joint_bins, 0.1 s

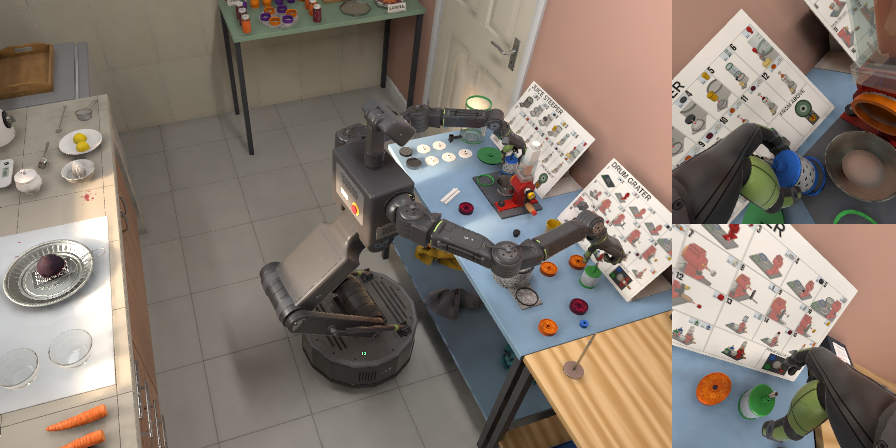R joints 93 63 -82 63 -110 66 -152, 592 -552 124, 0 0 -100, 90 -44 0, 77, tips 15 1 124, 24 93 125, 6 93 125, -10 40 66, -22 39 59. L joints 88 8 -80 47 72 -60 18, 691 18 92, 0 -1 -100, -92 39 0, 46, tips 15 -15 124, 24 -76 125, 6 -75 125, -10 -42 56, -22 -42 51. Torso joints 267. Base. Camera -753 -1244 1569, 32 62 -72, 89 -45 0

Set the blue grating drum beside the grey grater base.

128 128 128 128 128 128 128 205 128 128 128 128 128 128 128 128 128 128 128 128 128 128 128 126 127 127 127 126 129 128 83 128 127 128 128 128 128 128 128 128 128 128 128 128 128 128 128 128 128 128
